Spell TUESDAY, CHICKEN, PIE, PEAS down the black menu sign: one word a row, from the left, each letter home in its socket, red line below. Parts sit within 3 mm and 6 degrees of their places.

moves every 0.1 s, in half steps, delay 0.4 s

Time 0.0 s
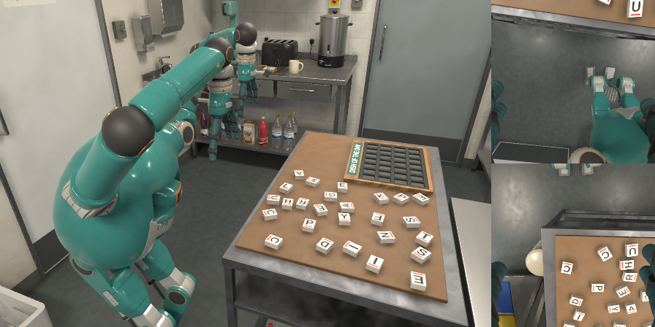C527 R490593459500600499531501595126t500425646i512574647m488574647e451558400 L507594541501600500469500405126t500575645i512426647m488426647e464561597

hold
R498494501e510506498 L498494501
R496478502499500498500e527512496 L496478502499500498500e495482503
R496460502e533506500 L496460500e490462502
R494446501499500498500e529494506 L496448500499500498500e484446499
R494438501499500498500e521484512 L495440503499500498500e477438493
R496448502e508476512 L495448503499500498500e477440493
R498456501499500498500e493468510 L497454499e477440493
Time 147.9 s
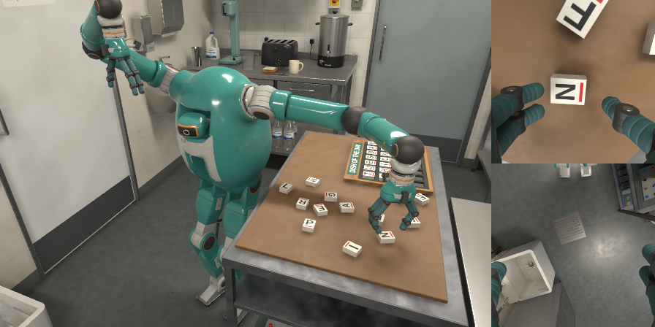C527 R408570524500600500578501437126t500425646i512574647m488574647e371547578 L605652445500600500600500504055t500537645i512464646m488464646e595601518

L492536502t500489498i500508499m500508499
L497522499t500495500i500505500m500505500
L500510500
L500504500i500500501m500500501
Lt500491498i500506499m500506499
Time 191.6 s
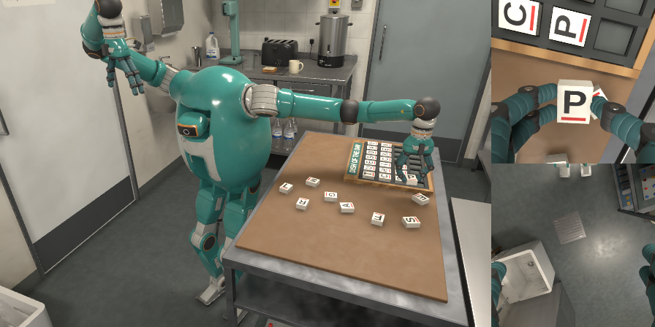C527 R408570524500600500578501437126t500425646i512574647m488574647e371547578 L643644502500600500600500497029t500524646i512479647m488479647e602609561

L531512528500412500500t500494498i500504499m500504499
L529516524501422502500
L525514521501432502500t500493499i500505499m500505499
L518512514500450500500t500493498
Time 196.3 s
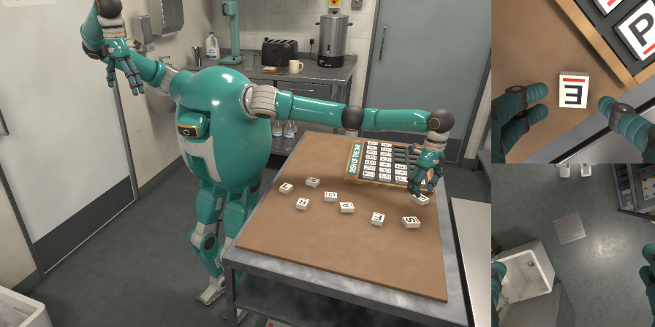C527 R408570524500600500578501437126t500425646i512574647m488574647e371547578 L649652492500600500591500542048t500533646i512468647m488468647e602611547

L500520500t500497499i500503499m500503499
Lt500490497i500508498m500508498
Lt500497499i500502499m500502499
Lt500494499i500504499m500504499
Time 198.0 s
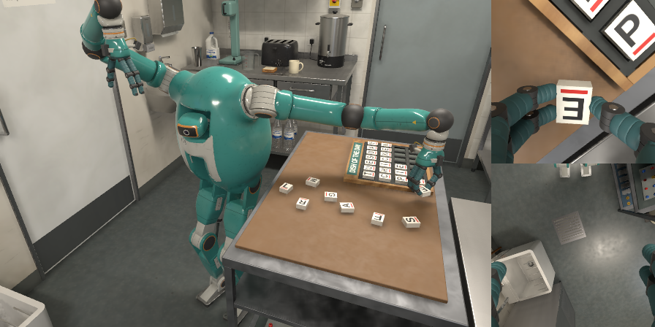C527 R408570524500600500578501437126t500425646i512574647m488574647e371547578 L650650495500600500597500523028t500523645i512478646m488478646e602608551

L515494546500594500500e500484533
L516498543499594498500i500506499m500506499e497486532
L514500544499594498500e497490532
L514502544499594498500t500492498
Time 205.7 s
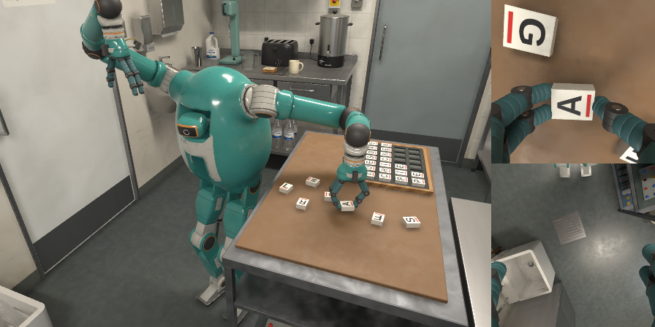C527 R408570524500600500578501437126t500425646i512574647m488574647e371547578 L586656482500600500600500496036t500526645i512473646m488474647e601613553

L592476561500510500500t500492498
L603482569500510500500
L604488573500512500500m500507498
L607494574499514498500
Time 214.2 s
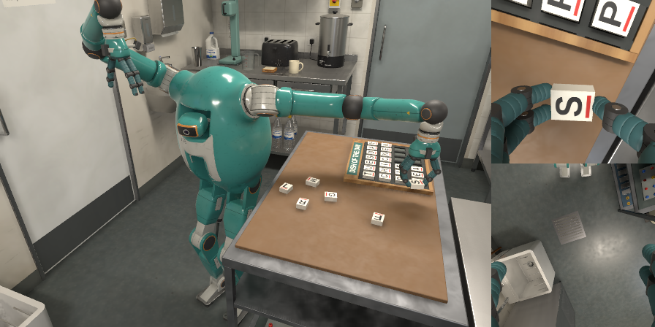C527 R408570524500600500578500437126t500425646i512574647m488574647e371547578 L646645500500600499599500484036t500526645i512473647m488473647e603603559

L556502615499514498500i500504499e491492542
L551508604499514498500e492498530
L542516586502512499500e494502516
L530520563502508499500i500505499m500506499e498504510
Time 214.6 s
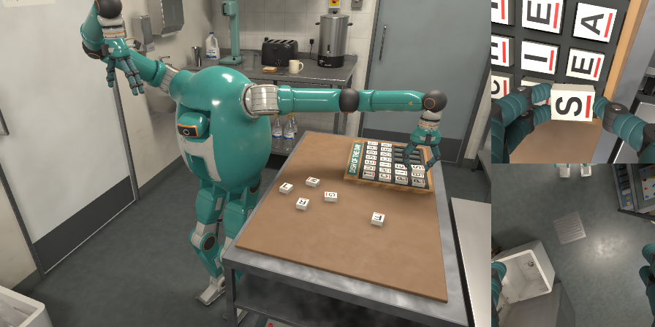C527 R408570524500600500578501437126t500425646i512574647m488574647e371547578 L658645525499600500596501474036t500526645i512473647m488473647e601601571

L519520542501506497500t500493498
L510512522
hold
hold
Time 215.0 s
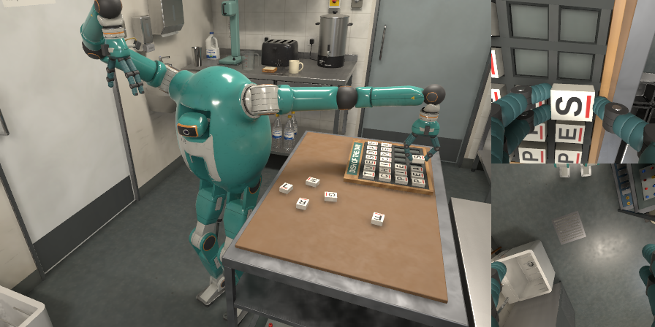C527 R408570524500600500578500437126t500425646i512574647m488574647e371547578 L667647544499600500594501466036t500526645i512473647m488473647e600601576

hold
hold
L500512500
L497522499
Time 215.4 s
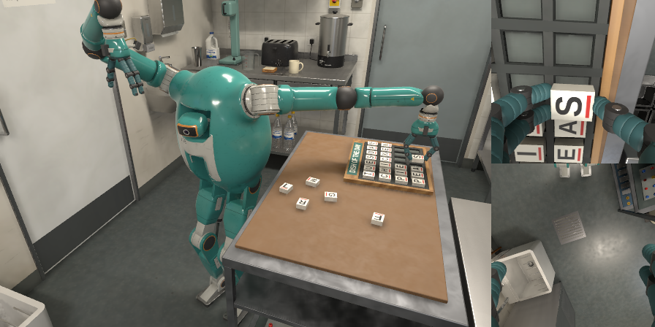C527 R408570524500600500578501437126t500425646i512574647m488574647e371547578 L668649547500600500593500464036t500526645i512473647m488473647e600601577

L497524499
L499520498500502500500
L500514500
L500510500
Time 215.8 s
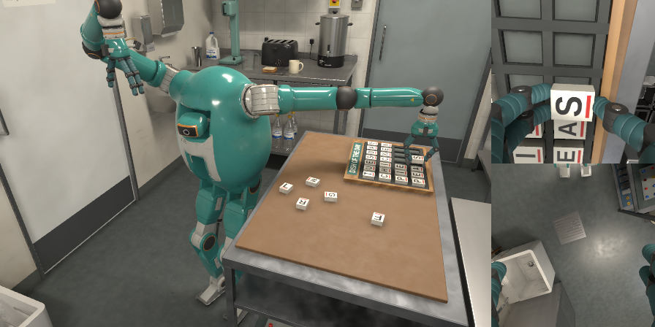C527 R408570524500600500578501437126t500425646i512574647m488574647e371547578 L668651547500600500593500464036t500526645i512473647m488473647e600602577

L500506500
L500504500
hold
hold
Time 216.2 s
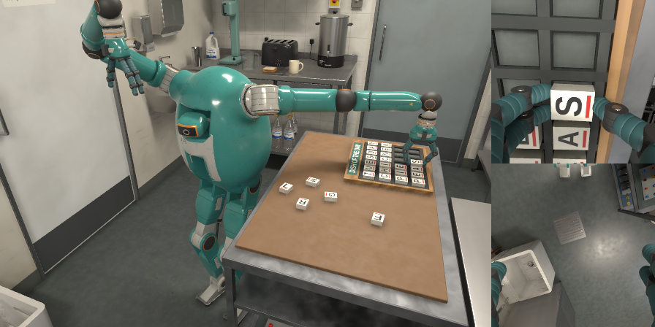C527 R408570524500600500578501437126t500425646i512574647m488574647e371547578 L668655547500600500593500463036t500526645i512473647m488473647e600604577

hold
Lt500497499i500502499m500503499
Lt500499500i500500501m500501500
Lt500501500i500498500m500498500
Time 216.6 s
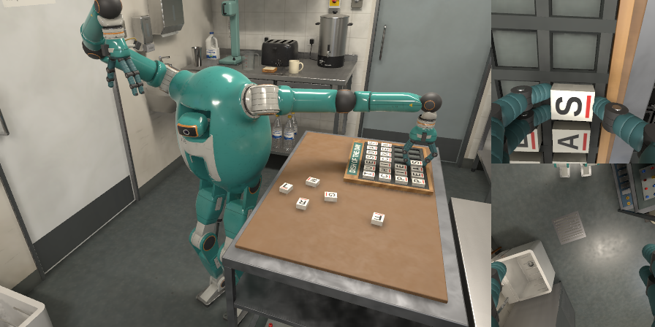C527 R408570524500600500578501437126t500425646i512574647m488574647e371547578 L668655547500600500593500464036t500526645i512473647m488473647e600604577

Lt500503500i500497500m500497500
L500492500t500504500i500496500m500496500
L499480498t500508500i500492500m500493500
L492470493t500516500i500485500m500485500
L483464483t500522500i500479500m500479500
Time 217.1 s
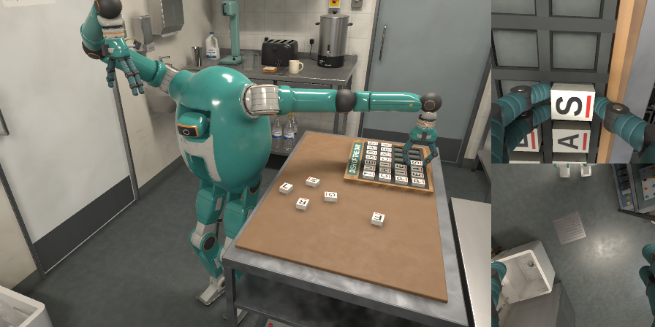C527 R408570524500600500578501437126t500425646i512574647m488574647e371547578 L668655547500600500593500464040t500528645i512471647m488471647e600604577

L470456468t500523500i500478499m500478499e499494507
L459450455i500485499m500485499e499498503
L446444441e501498497
L437440430m500497500e503494492
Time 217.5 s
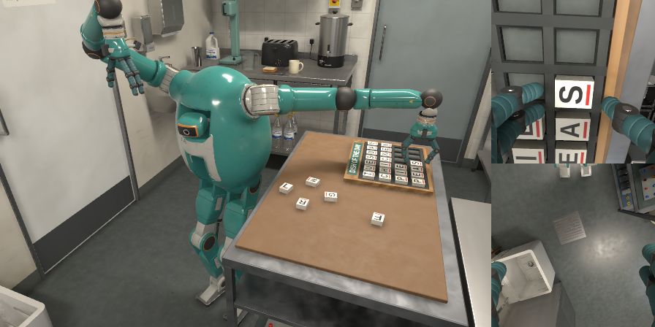C527 R408570524500600500578501437126t500425646i512574647m488574647e371547578 L666649545501600500593500464070t500544645i512457647m488457647e600601578

L428440421i500499500e508490483
L427444419e511488475
L426460417e510496469
L425478416e509504463
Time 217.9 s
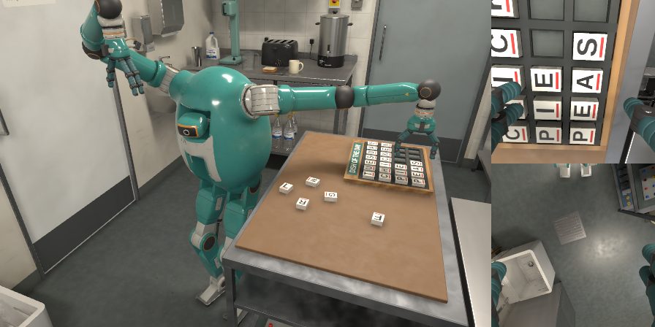C527 R408570524500600500578501437126t500425646i512574647m488574647e371547578 L655638533501600500593499464099t500559645i512442646m488443646e599601578

L425490416e508508456
L427496419502500504500e508510452
L433500427e508506455
L442500437
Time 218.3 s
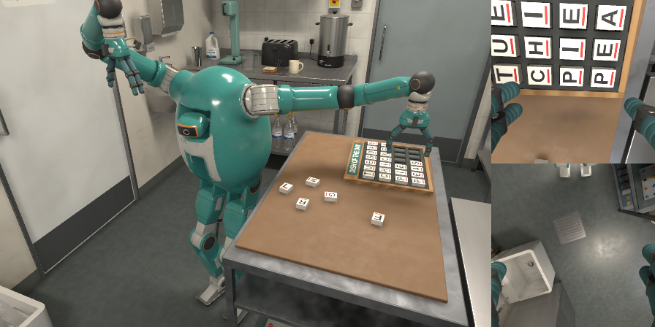C527 R408570524500600500578501437126t500425646i512574647m488574647e371547578 L640629515501600500593499464100t500559645i512442646m488442647e601600572

L458500451
L472500469498500501500
L487500486
L496500495
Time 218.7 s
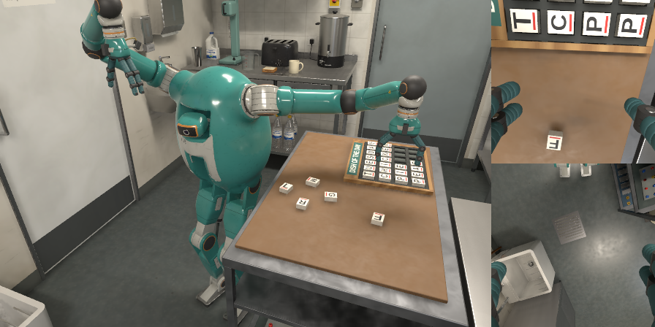C527 R408570524500600500578501437126t500425646i512574647m488574647e371547578 L626628499500600501593500464100t500559645i512442646m488442647e603601563

hold
hold
hold
hold
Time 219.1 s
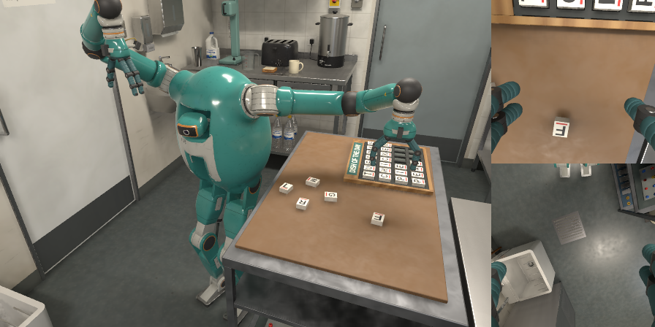C527 R408570524500600500578501437126t500425646i512574647m488574647e371547578 L622628494500600500593500464100t500559645i512442646m488442647e603601560

hold
hold
hold
hold
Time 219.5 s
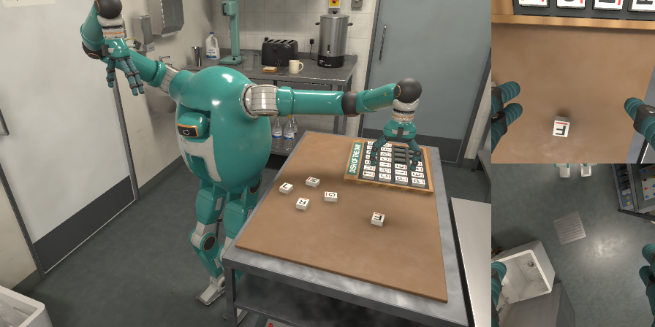C527 R408570524500600500578501437126t500425646i512574647m488574647e371547578 L622629494500600500593500464100t500559645i512442646m488442647e603601560

hold
hold
hold
hold
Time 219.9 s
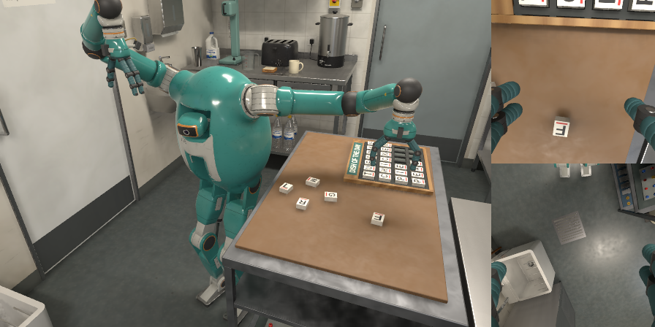C527 R408570524500600500578501437126t500425646i512574647m488574647e371547578 L622629494500600500593500464100t500559645i512442646m488442647e603601560

done
